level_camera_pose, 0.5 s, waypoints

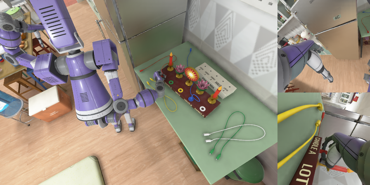R 53 872 679, 61 33 72, -72 -15 68, 1, tips 19 34 106, 24 57 108, 6 45 63, -10 43 56. L -712 495 771, 0 100 0, -51 0 -86, 96, tips 15 12 123, 21 -106 124, 4 -106 125, -13 -107 122. Base. Camera 924, -14 85 50, 99 17 0
R513718420561533572428485568001t500500500i500500500m500500500r500500500 L322624443500600500449500414096t500500500i500500500m500500500r500500500 B500500500

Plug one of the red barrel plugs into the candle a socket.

R513718420561533571429485568006t499496500i494503499
